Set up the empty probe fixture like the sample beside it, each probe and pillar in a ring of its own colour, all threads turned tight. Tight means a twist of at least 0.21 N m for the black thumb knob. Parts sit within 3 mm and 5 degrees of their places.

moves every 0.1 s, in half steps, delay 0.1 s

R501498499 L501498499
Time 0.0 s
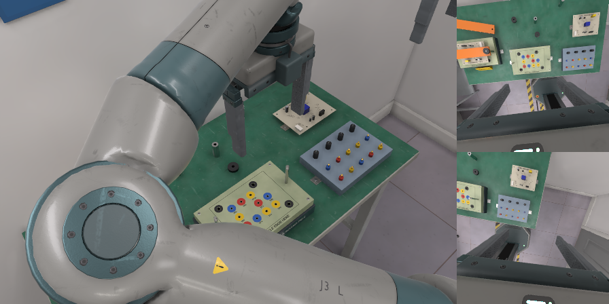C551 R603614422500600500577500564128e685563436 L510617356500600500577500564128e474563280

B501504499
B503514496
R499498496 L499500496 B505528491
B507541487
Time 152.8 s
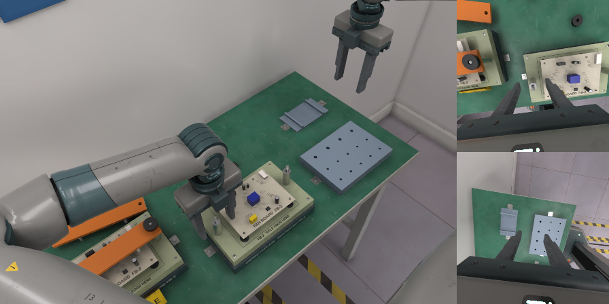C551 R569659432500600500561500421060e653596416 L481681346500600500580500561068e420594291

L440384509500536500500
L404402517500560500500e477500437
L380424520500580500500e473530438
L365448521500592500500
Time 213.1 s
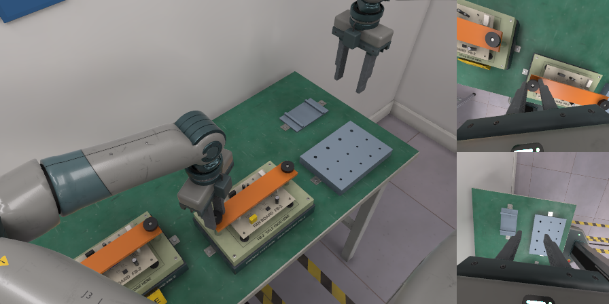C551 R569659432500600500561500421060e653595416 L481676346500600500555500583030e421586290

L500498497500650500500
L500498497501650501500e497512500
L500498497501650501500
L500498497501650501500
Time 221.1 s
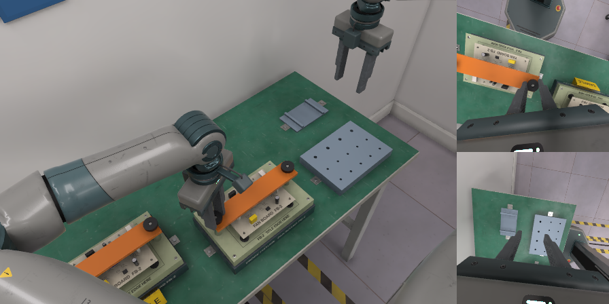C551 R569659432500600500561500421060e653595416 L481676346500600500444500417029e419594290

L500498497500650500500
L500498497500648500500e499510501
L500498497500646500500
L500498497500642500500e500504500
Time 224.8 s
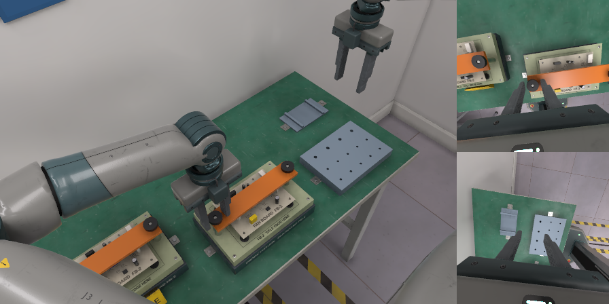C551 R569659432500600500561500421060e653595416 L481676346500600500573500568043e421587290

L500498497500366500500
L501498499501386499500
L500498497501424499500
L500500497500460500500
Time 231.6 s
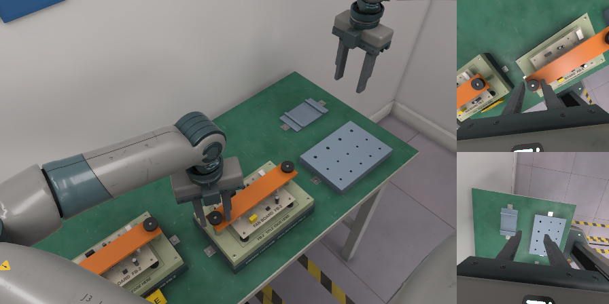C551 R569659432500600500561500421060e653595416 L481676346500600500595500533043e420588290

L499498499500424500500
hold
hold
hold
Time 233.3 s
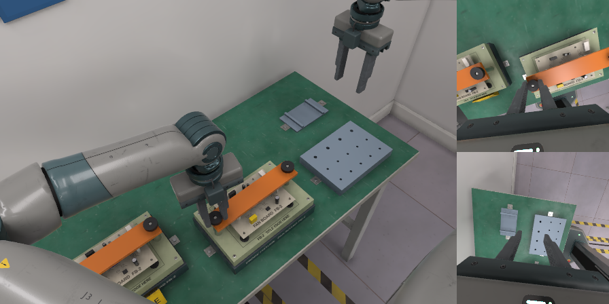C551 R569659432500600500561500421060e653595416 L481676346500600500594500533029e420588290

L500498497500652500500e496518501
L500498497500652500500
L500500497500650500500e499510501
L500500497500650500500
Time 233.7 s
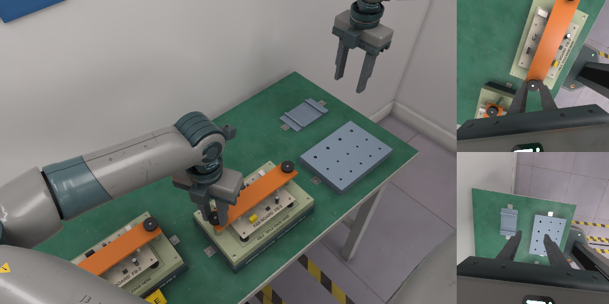C551 R569659432500600500561500421060e653595416 L481676346500600500587500451029e420591290

L500500497500650500500
L500500497500650500500e497516503
L500500497500650500500
L500500497500650500500e499508501
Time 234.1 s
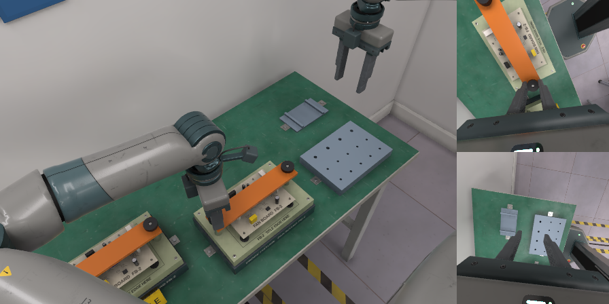C551 R569659432500600500561500421060e653595416 L481676346500600500521500402029e419593290

L500500497500650500500
L500500497500642500500
L500498497500626500500
L500498497500596500500
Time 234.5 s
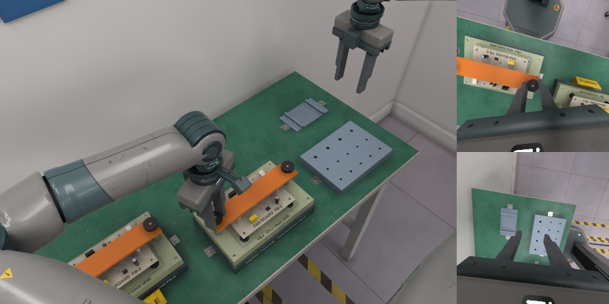C551 R569659432500600500561500421060e653595416 L481677346500600499442500419029e419594290

L500498497500558500500
Le500496500
hold
hold
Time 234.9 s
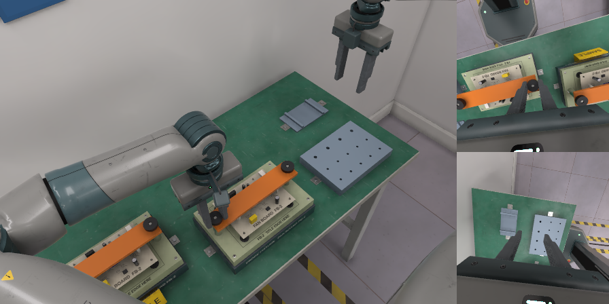C551 R569659432500600500561500421060e653595416 L481677346500600499413500450029e419596290

hold
L500498497500534500500
L500498497501564501500
L500498497501564501500
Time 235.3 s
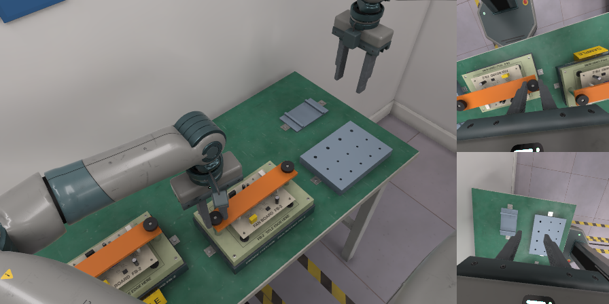C551 R569659432500600500561500421060e653595416 L481677346500600499411500454029e419595290

hold
hold
L500498497500506500500
hold
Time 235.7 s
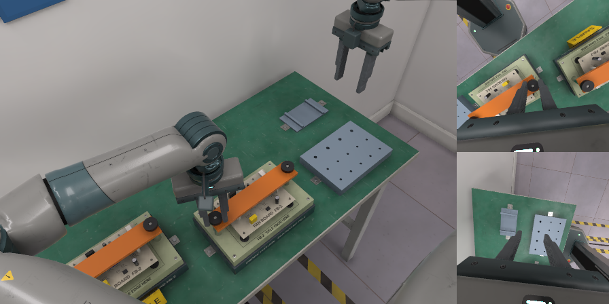C551 R569659432500600500561500421060e653595416 L481677346500600500402500479029e419596290

hold
hold
L501498499500526500500
L501498499500546500500
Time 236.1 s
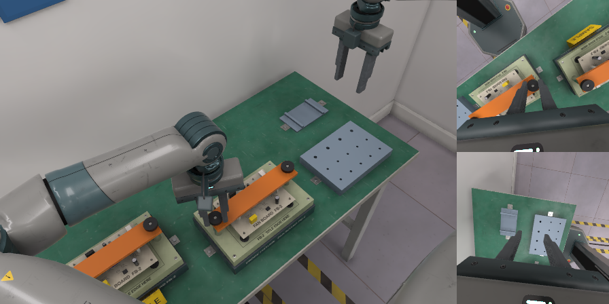C551 R569659432500600500561500421060e653595416 L481677346500600500402500480029e419596290

L501498499500546500500
hold
hold
hold
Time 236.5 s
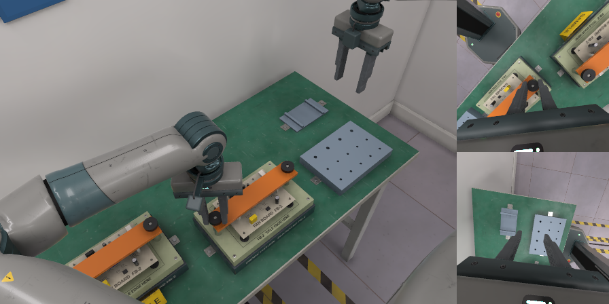C551 R569659432500600500561500421060e653595416 L481677346500600500400500500029e419597290

hold
L500498497501504499531
hold
hold
L501498499500504500500
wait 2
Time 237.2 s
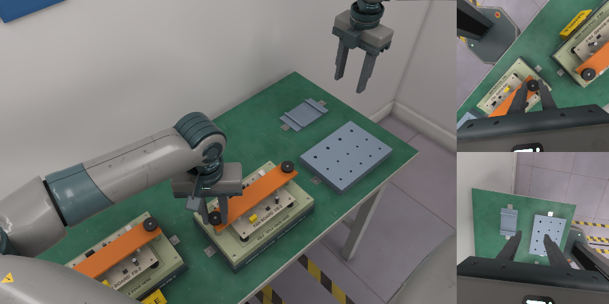C551 R569659432500600500561500421060e653595416 L481677346500600500400500501029e419597290

hold
hold
L500496497
L500482497e500486497
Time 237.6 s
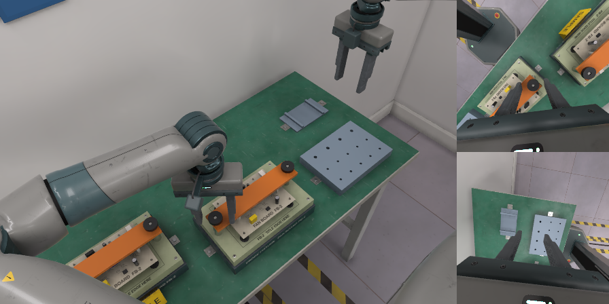C551 R569659432500600500561500421060e653595416 L481676346500600500400500502060e419597290

L495464494e499478490
L471438483e490466460
L442420469e481464426
L411420456e472470393
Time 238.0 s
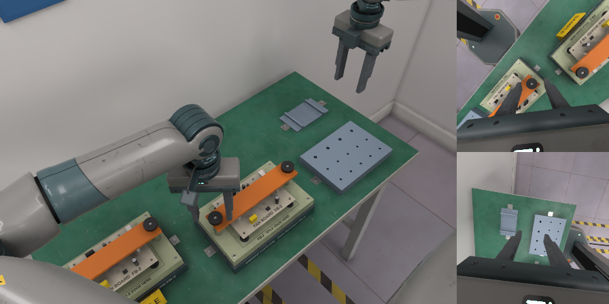C551 R569659432500600500561500421060e653595416 L479670345500600500400500502060e418593288

L399434449
L407456452
L430472461
L457486477500500500500
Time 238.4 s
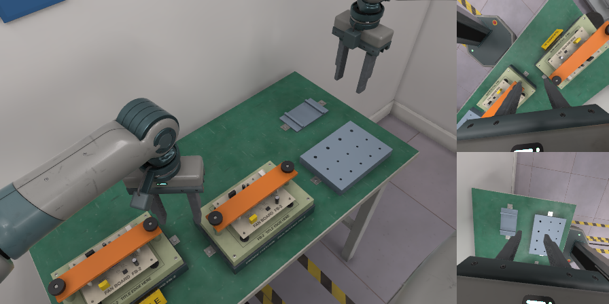C551 R569659432500600500561500421060e653595416 L464660338500600500400500502060e414590270

hold
hold
hold
hold
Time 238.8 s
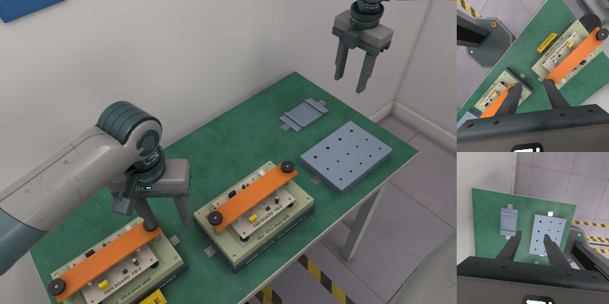C551 R569659432500600500561500421060e653595416 L460659336500600500400500502060e413591264

hold
hold
L501498499
hold
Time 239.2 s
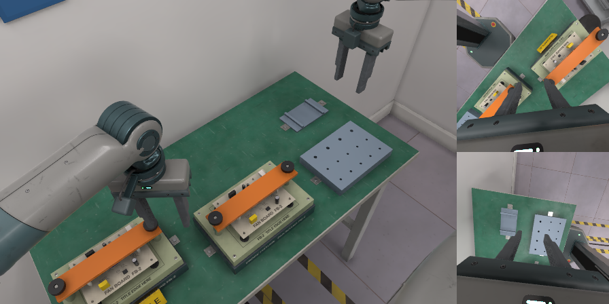C551 R569659432500600500561500421060e653595416 L460659336500600500400500502060e413591264

hold
L501498499
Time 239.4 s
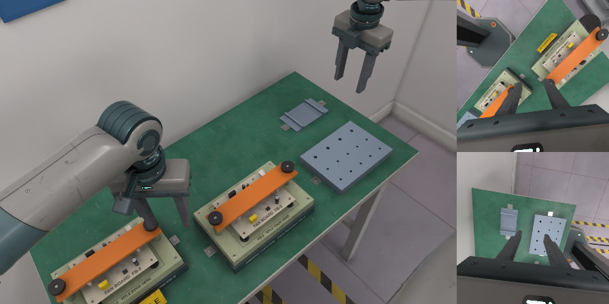C551 R569659432500600500561500421060e653595416 L460659336500600500400500502060e413591265

done
